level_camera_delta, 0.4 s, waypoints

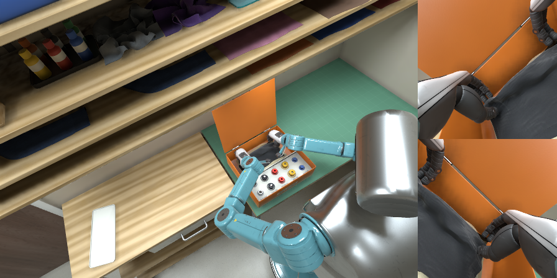R 171 1133 685, -9 98 16, -46 -18 87, 21, tips 15 29 124, 21 65 126, 4 65 125. L -2 1133 591, -8 99 15, 46 17 -87, 22, tips 15 -28 124, 21 -65 125, 4 -64 125. Base. Camera 1178, -13 83 55, 99 16 0

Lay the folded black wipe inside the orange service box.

R500499500500500500501t500500500i500499501m500500500 L499498501500500500499t500499500i500500499m500498501 B500500500
